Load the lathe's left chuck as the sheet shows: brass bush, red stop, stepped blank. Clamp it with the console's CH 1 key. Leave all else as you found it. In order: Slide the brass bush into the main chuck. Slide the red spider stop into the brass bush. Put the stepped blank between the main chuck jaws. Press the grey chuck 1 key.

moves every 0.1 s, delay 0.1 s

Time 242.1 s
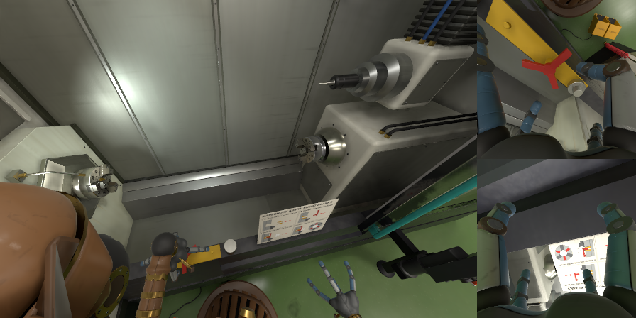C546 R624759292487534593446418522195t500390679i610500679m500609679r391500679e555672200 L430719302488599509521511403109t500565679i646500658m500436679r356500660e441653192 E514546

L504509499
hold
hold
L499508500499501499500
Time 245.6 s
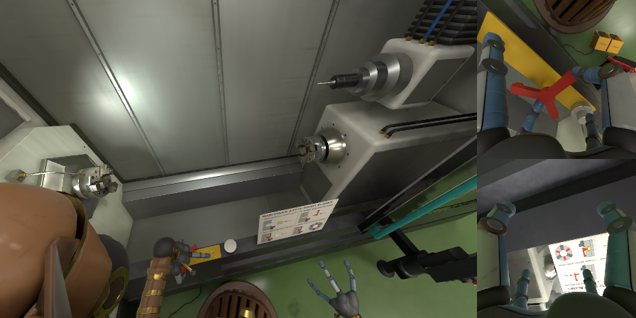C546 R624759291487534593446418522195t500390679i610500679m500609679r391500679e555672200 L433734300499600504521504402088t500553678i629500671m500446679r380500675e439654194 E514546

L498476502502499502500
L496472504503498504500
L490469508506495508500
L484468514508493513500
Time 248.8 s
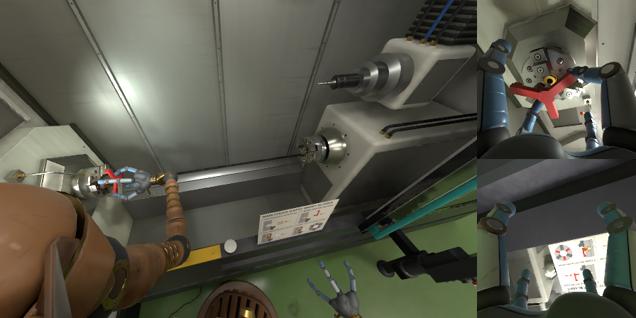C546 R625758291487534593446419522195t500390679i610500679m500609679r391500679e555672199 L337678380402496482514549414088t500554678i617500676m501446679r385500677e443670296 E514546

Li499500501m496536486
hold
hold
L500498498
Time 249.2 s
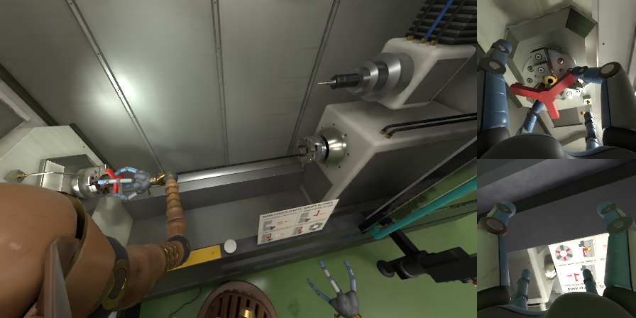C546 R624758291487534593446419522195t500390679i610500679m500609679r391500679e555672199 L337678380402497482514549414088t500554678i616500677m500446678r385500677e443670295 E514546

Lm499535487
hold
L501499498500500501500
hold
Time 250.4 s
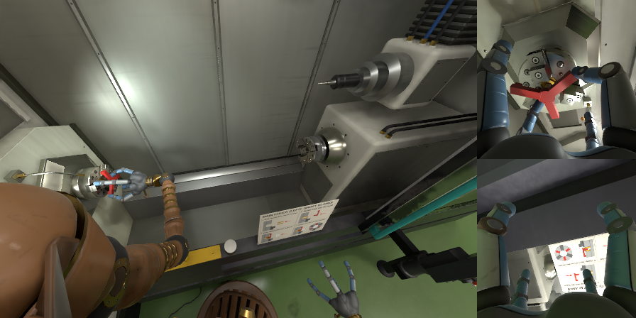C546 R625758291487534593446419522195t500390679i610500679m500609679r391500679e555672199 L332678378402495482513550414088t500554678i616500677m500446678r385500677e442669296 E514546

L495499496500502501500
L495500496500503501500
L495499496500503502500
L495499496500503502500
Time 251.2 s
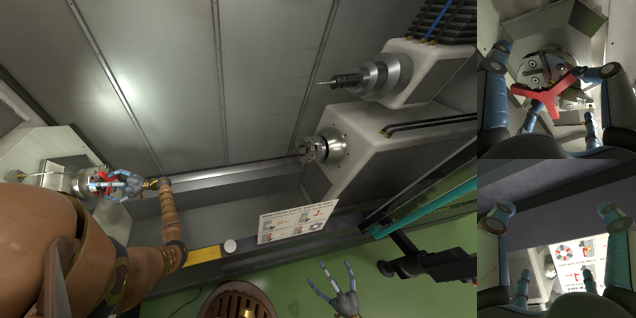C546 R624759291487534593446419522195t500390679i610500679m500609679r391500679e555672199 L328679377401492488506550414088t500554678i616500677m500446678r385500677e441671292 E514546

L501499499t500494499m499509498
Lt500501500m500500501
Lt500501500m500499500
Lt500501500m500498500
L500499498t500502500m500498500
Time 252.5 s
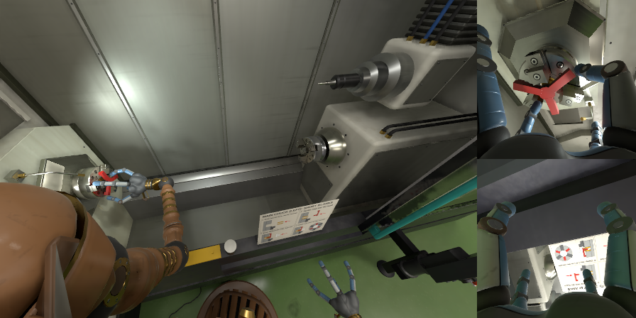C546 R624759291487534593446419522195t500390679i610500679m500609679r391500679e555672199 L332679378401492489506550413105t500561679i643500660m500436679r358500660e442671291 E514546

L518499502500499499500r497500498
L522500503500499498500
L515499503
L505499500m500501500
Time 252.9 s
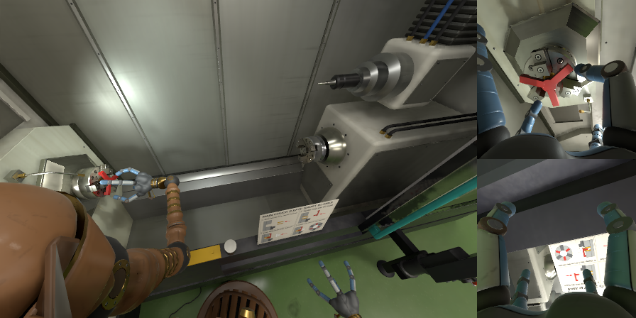C546 R624759291487534593446419522195t500390679i610500679m500609679r391500679e555672199 L340679379401493488507549413103t500561679i645500658m500438679r354500657e444671290 E514546

hold
hold
hold
Lt500507502i496500504m500493502r505500504
Lt500521504i484500512m500478504r517500512
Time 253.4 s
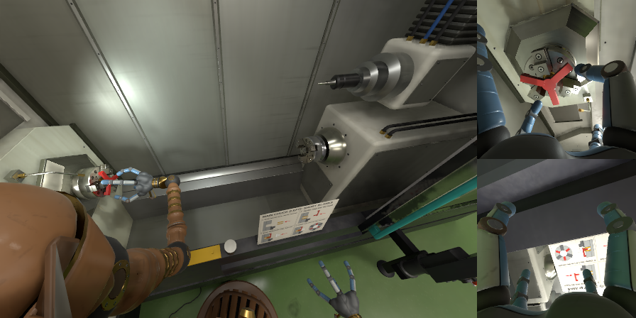C546 R624758291487534593446419522195t500390679i610500679m500609679r391500679e555672199 L340679379401493488508550413102t500561679i645500658m500439679r354500657e444671290 E514546

Lt500536503i472500518m500462502r528500518
Lt500540498i469500517m500461498r530500517
Lm500473496
Lt500511497
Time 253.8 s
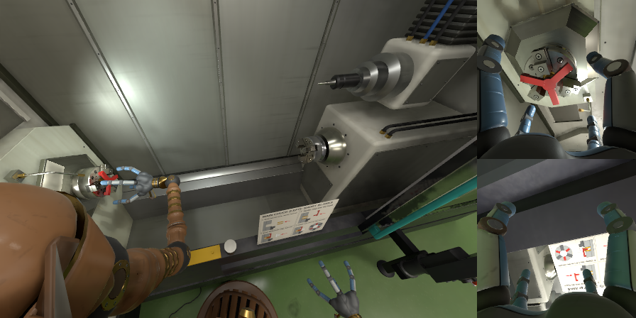C546 R624759291487534593446419522195t500390679i610500679m500609679r391500679e555672199 L340679379401493488508550413173t500597682i620500675m500404682r379500674e444671290 E514546

Lt500504498
Lt500502499r502500500
hold
L500500495
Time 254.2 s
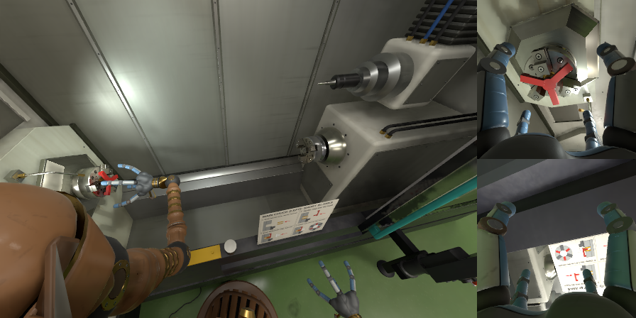C546 R624759291487534593446419522195t500390679i610500679m500609679r391500679e555672199 L340679379401493488508550413195t500609679i610500679m500391679r390500679e444671290 E514546

L499507478500499499500
L497514462500498498500
L494515459
L491511466501499499500
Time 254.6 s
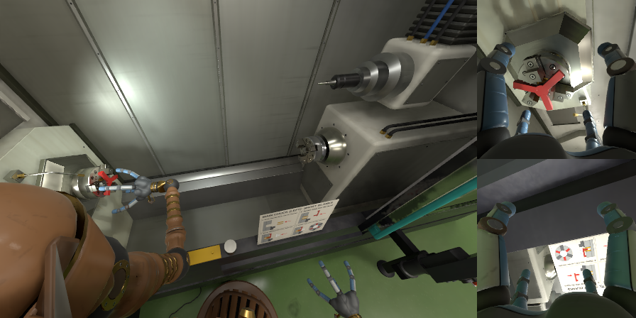C546 R624759291487534593446419522195t500390679i610500679m500609679r391500679e555672199 L339682371401495486510549414195t500610679i610500679m500391679r391500679e444673283 E514546

L488506479
L485502491
L485500496
L487499497m500499500
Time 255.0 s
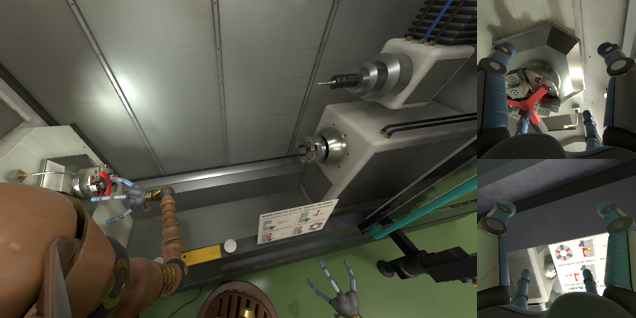C546 R624759291487534593446419522195t500390679i610500679m500609679r391500679e555672200 L334686362401496486511550414195t500610679i610500679m500391679r391500679e444675277 E514546

L490499496
L492499496
L493499497m501502501
L493499498
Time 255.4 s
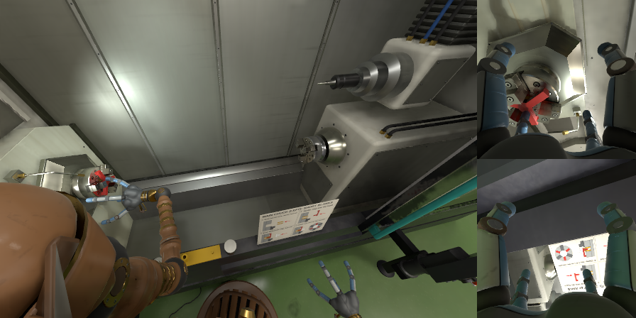C546 R624759291487534593446419522195t500390679i610500679m500609679r391500679e555672199 L330686360401496486510550414195t500610679i610500679m500389678r391500679e443674277 E514546

L494499498
L495500497m501503501
hold
L496499498
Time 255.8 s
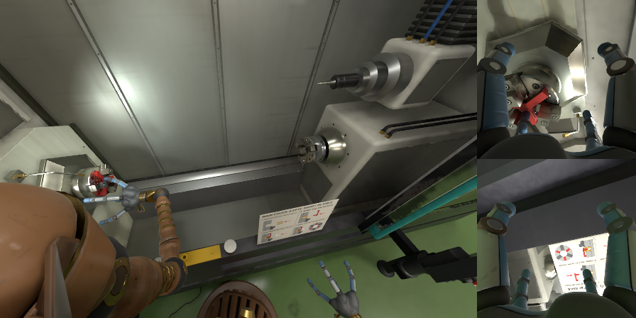C546 R624759291487534593447418522195t500390679i610500679m500609679r391500679e555672199 L327686360401495487509550414195t500610679i610500679m500389678r391500679e442674277 E514546

hold
L497500498m501504501
L502500499m501504502
L523500503
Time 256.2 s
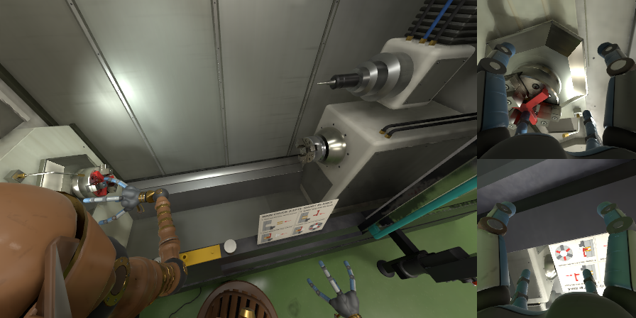C546 R624759291487534593446418522195t500390679i610500679m500609679r391500679e555672199 L327685360401495487509550414195t500610679i610500679m500389678r391500679e442674277 E514546

L544500507t500496500i496500500m500506501r504500500
L554501504501500496500t500490500i491500500m499509499r509500500
L555502497502502493500t500488500i488500500m499509499r512500500
L549505485503505489500t500490500i489500500m500510499r512500500
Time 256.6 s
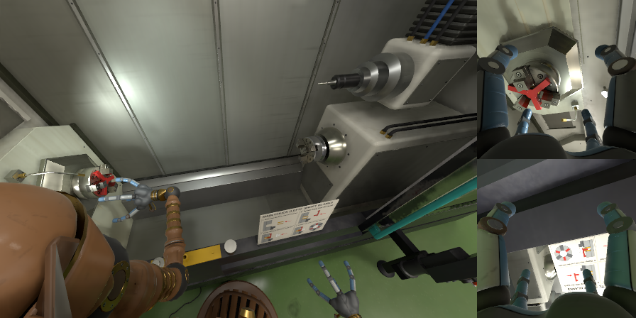C546 R625759291487534593446419522195t500390679i610500679m500609679r391500679e555672199 L346686362401500488511550414184t500603679i603500679m500399679r397500679e445675273 E514546

L542507475503507485500t500493500i489500500m500511500r512500500
L536509468503508483500t500494500i489500500m500512500r512500500
L533511465503508483500t500495500i489500500m500512500r512500500
L530513461502507483500t500494500i489500500m500512500r512500500
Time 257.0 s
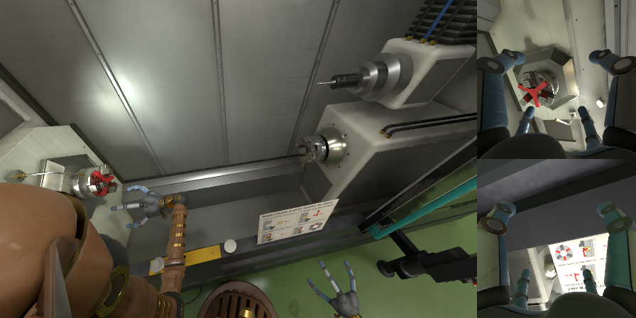C546 R624759291487534593446418522195t500390679i610500679m500609679r391500679e555672199 L364691352403522499512551415160t500592679i589500679m500412679r413500679e445676252 E514546

L528514457501507483500t500493500i489500500m500512500r512500500
L525515454501507482500t500492500i489500500m500512500r512500500
L521516452500506482500t500491500i488500500m500512500r512500500e495480440
L517517453498506482500t500490500i488500500m500512500r512500500
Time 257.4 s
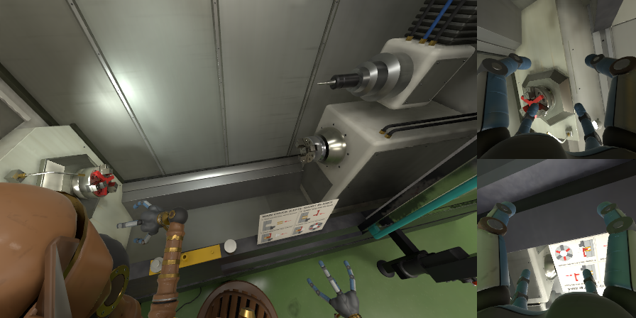C546 R624759291487534593446418522195t500390679i610500679m500609679r391500679e555672200 L376698333412547511516549415137t500583679i576500679m500427679r427500679e444671226 E514546

L514518456497505481500t500490500i488500500m500512500r512500500e494478451
L511517460497504481500t500491500i488500500m500512500r512500500e489479459
L508516465496503481500t500490500i488500500m500512500r512500500e489481467
L507515471496502481500t500488500i488500500m500512500r512500500e495485477
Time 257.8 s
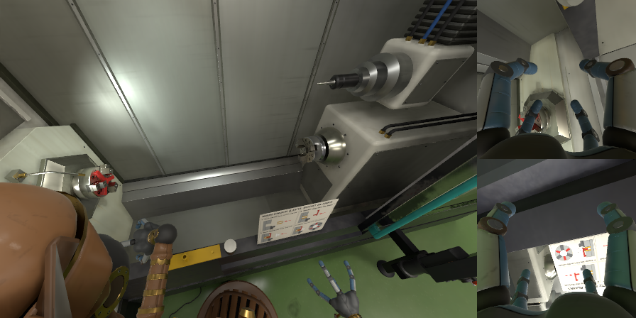C546 R624758292487534593447418522195t500390679i610500679m500609679r391500679e555672200 L382706316429569514522541411110t500571679i561500679m500441679r441500679e441661204 E514546

L506513476496502481500t500488500i487500500m500512500r512500500e493488483
L505512481496502480500t500488500i487500500m500512500r512500500e492492490
L505511485496502480500t500488500i487500500m500512500r512500500
L505511488496501481500t500488500i487500500m500512500r511500500
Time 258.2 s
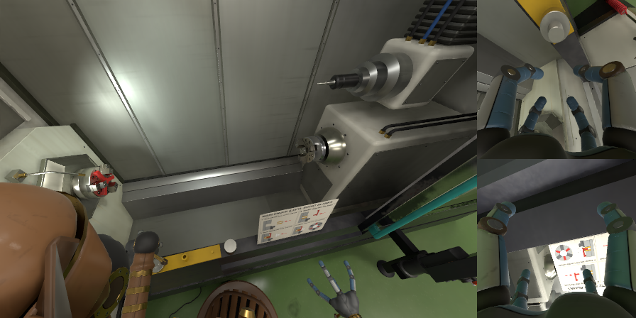C546 R624759292487534593446418522195t500390679i610500679m500609679r391500679e555672200 L386713306452587511529528409081t500556679i546500679m500455679r456500679e438656196 E514546

L506511490496501481500t500488500i494500500m500506500r506500500
L508514491496501481500t500488500i494500500m500504500r504500500e494504506
L511519491496501481500t500494500i498500499m500502499r502500499e490503506
L515526492495502483500t500495498i487500496m500511496r511500496
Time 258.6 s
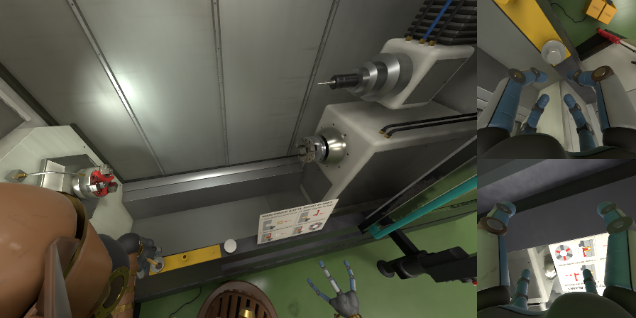C546 R624759291487534593446418522195t500390679i610500679m500609679r391500679e555672200 L390719301479598507534514407057t500541679i537500679m500464679r464500679e437656197 E514546

L516527493495502487500t500497500i499500500m500501500r501500500
L511516496497501493500t500497499i497500499m500503499r503500499
Lt500492497i492500496m500509496r509500496
L500500500500500499500t500498501i503500501m500497501r497500501
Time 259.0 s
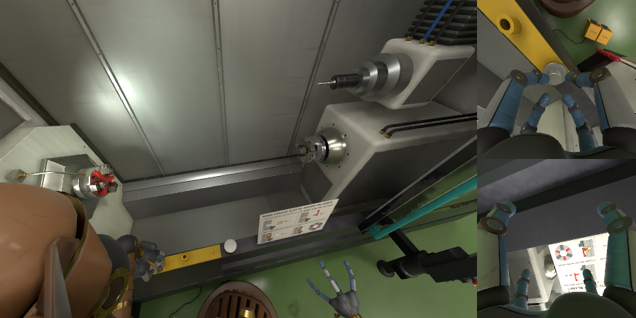C546 R625758291487534593446419522195t500390679i610500679m500609679r391500679e555672200 L396728298495600502533503406048t500537678i532500678m500469678r469500678e436658199 E514546

Lt500498500i498500500m500502500r502500500
Lt500503502i507500503m500492503r492500503
L500500500t500501501
hold
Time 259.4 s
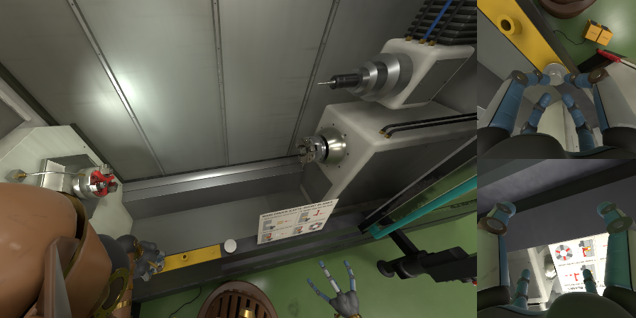C546 R625758291487534593446419522195t500390679i610500679m500609679r391500679e555672200 L396728298495600502533503406046t500534678i531500678m500469678r469500678e435658200 E514546

L500500501
L500501501
hold
hold
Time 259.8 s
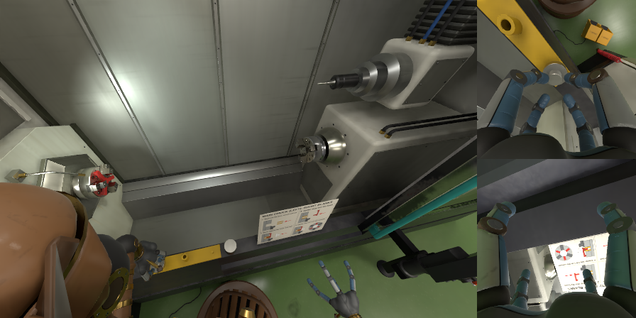C546 R624758291487534593446419522195t500390679i610500679m500609679r391500679e555672200 L396728298495600502533503406049t500535679i534500679m500466678r465500678e435658200 E514546

L500501501
L500508501499500499500
L499515502
L499518502500501498500
L500518501500501498500
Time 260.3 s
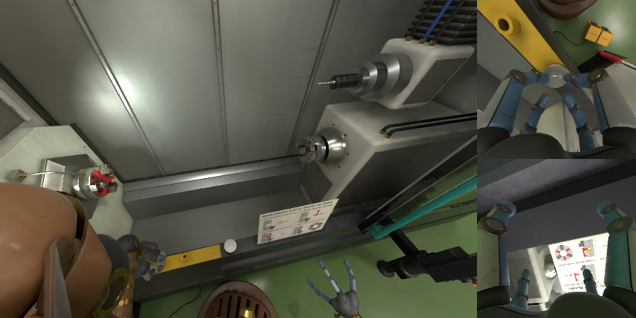C546 R624758291487534593446418522195t500390679i610500679m500609679r391500679e555672200 L396732299496600501533502406049t500535679i534500679m500466678r465500678e435659201 E514546

L499518501499500498500
L499517501499500498500
L500510501
L500503501
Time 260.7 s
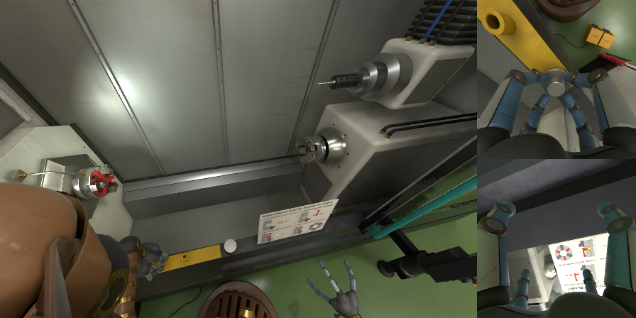C546 R625758291487534593446419522195t500390679i610500679m500609679r391500679e555672200 L396740299500600500532500405049t500535679i534500679m500465679r465500678e435660204 E514546

hold
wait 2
Lt500497500i498500500m500502500r502500500
L500501500t500494500i495500500m500504500r504500500
Lt500499499
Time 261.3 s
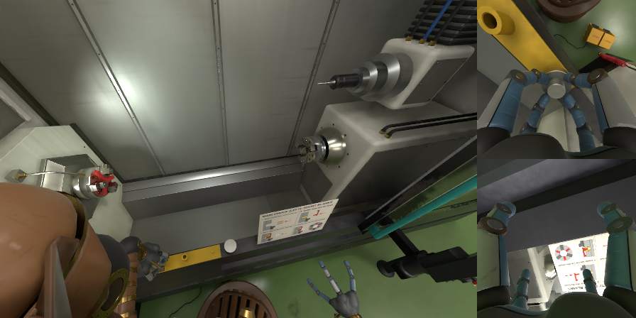C546 R624758291487534593446419522195t500390679i610500679m500609679r391500679e555672200 L396741300500600500532500405048t500534679i533500679m500466679r466500679e435660204 E514546

Lt500500499i495500500m500504500r504500500
Li495500500m500504500r504500500
L500500500i495500500m500504500r504500500
Li495500500m500505500r504500500
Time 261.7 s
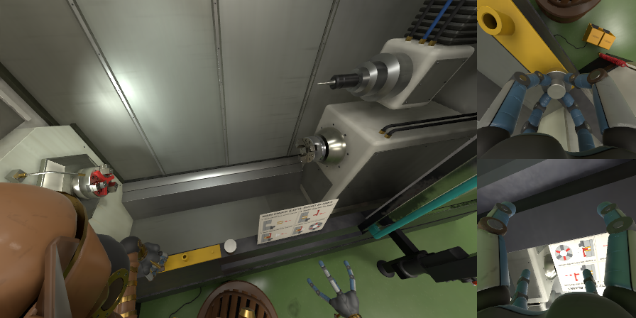C546 R624758291487534593446418522195t500390679i610500679m500609679r391500679e555672200 L396741300500600500532500405043t500534679i528500679m500471679r471500679e435661204 E514546

Li501500500m500505500r504500500
Lm500505500r505500500
Li498500499m500501500r501500500
Lt500492497i485500494m500512494r511500494
Lt500484492i473500486m500523486r523500486
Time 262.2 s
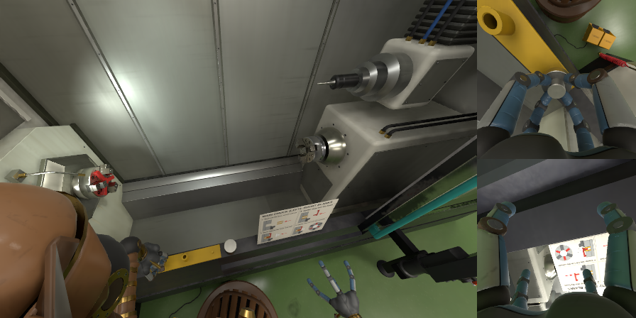C546 R624758291487534593446418522195t500390679i610500679m500609679r391500679e555672200 L396741300500600500532500405039t500534679i528500679m500475679r475500679e435660204 E514546

Lt500479489i466500479m500532479r531500480
hold
Lt500485492m500529481
Lt500485492r530499481
hold
Li468499480
hold
L500498500
L500488500
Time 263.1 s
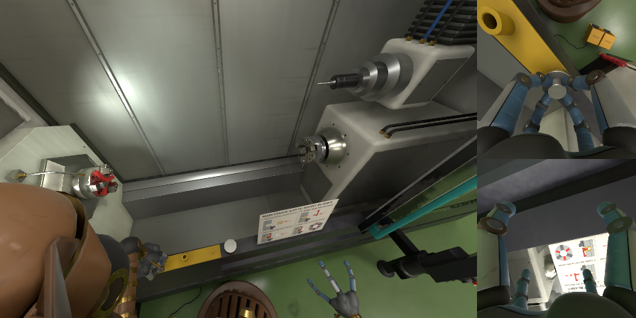C546 R625758291487534593446419522195t500390679i610500679m500609679r391500679e555672200 L396741300500600500532500405029t500527676i525501678m500478677r476501678e435660204 E514546

L499475501502500501500
L496460506505499504500
L494449511508497508500
L496454516510496512500
